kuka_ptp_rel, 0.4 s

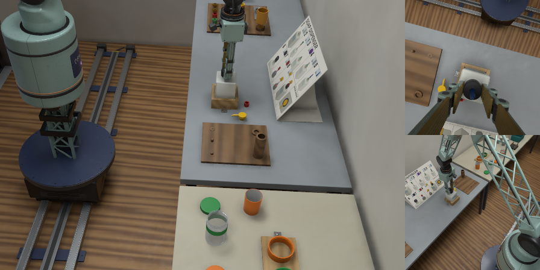R joints 9 44 104 0 32 164, 791 -117 905, 0 0 -100, -13 99 0, 46. Torso joints 155. Camera 703 -1637 1946, 0 73 -68, 100 4 4

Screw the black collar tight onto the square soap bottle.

PTP_REL {A1 0.00, A2 0.01, A3 -0.01, A4 -0.03, A5 0.00, A6 0.32}
GRIP(59.9)
